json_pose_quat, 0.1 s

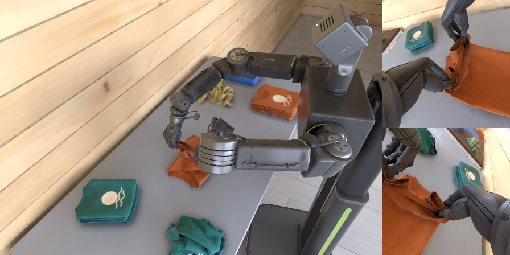R 588 14 114, -6 -15 -99, 34 93 -16, 0, tips 12 33 105, 18 45 106, 4 45 105, -11 39 102, -23 41 92. L 459 54 116, -9 -32 -94, -86 -45 24, 0, tips 11 -35 105, 17 -44 106, 3 -46 106, -11 -38 103, -24 -40 92. Base. Camera 276 778 981, 22 -70 -68, -96 -26 -5
{"right": {"position": [0.588, 0.014, 0.114], "rotation": [0.017, -0.177, -0.981, 0.078], "gripper": 0.000, "thumb": [0.012, 0.033, 0.105], "index": [0.018, 0.045, 0.106], "middle": [0.004, 0.045, 0.105], "ring": [-0.011, 0.039, 0.102], "little": [-0.023, 0.041, 0.092]}, "left": {"position": [0.459, 0.054, 0.116], "rotation": [0.164, 0.851, -0.498, 0.041], "gripper": 0.000, "thumb": [0.011, -0.035, 0.105], "index": [0.017, -0.044, 0.106], "middle": [0.003, -0.046, 0.106], "ring": [-0.011, -0.038, 0.103], "little": [-0.024, -0.040, 0.092]}, "base": [0.000, 0.000, 0.000]}

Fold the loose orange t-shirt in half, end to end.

{"right": {"position": [0.593, 0.032, 0.091], "rotation": [0.018, -0.177, -0.979, 0.101], "thumb": [0.017, 0.068, 0.086], "index": [0.016, 0.028, 0.097], "middle": [0.004, 0.036, 0.100], "ring": [-0.010, 0.040, 0.103], "little": [-0.024, 0.041, 0.092]}, "left": {"position": [0.465, 0.074, 0.091], "rotation": [0.199, 0.845, -0.494, 0.051], "thumb": [0.017, -0.069, 0.085], "index": [0.016, -0.025, 0.097], "middle": [0.004, -0.036, 0.100], "ring": [-0.011, -0.039, 0.102], "little": [-0.023, -0.041, 0.092]}}
